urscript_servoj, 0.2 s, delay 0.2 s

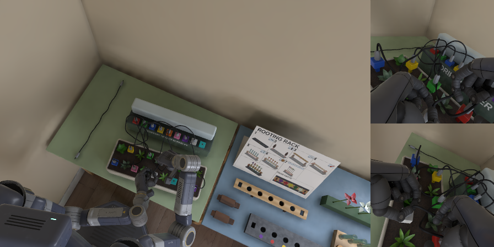R joints 42 45 -51 88 66 -101 -46, 457 -175 168, -15 -8 -98, 27 96 -12, 17, tips 17 24 107, 17 70 108, 6 43 74, -10 40 66, -22 39 60. L joints -83 26 19 76 -68 -89 145, 419 -138 150, 73 -35 -59, -40 -91 4, 0, tips 19 -40 105, 20 -52 107, 7 -45 63, -10 -43 56, -22 -42 51. Torso joints 626. Base. Camera 200 -272 1477, 36 7 -93, 40 -91 8
servoj([0.7324, 0.7820, -0.8867, 1.5320, 1.1515, -1.7652, -0.7993]) # right
rq_move(209) # right
set_thumb([0.017, 0.024, 0.107]) # right
set_index([0.017, 0.070, 0.108]) # right
set_middle([0.006, 0.043, 0.074]) # right
set_ring([-0.010, 0.040, 0.066]) # right
set_little([-0.022, 0.039, 0.060]) # right
servoj([-1.4513, 0.4514, 0.3247, 1.3316, -1.1842, -1.5598, 2.5373]) # left
rq_move(255) # left
set_thumb([0.019, -0.040, 0.105]) # left
set_index([0.020, -0.052, 0.107]) # left
set_middle([0.007, -0.045, 0.063]) # left
set_ring([-0.010, -0.043, 0.056]) # left
set_little([-0.022, -0.042, 0.051]) # left
set_torso([0.626])
set_base([0.000, 0.000, 0.0000])

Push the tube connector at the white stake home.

servoj([0.7515, 0.7451, -0.9036, 1.5343, 1.1263, -1.7494, -0.8256]) # right
set_middle([0.006, 0.044, 0.074]) # right
set_ring([-0.010, 0.040, 0.067]) # right
set_little([-0.021, 0.039, 0.060]) # right
servoj([-1.4485, 0.4447, 0.3279, 1.3130, -1.1755, -1.5533, 2.5492]) # left
rq_move(254) # left
set_thumb([0.023, -0.066, 0.084]) # left
set_index([0.026, -0.025, 0.083]) # left
set_middle([0.007, -0.044, 0.063]) # left
set_ring([-0.011, -0.044, 0.055]) # left
set_little([-0.021, -0.041, 0.051]) # left
